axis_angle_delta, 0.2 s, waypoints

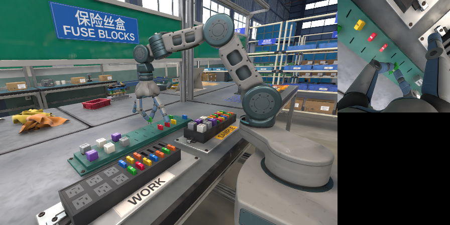R 587 36 106, 1 0 -100, 6 100 0, 4, tips 0 -12 157, 112 0 148, 0 12 157, -112 0 148. Base. Camera 69 504 326, 62 -73 -29, -77 -64 -4

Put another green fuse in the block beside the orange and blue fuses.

position: -3.6 4.1 0.0; rotation: 0.33 0.93 0.18 0.4; gripper: 0.0; thumb: 0.0 1.0 -0.5; index: -0.7 0.0 0.5; middle: 0.0 -1.5 -0.8; ring: 0.7 0.0 0.5
base: 0.0 0.0 0.0
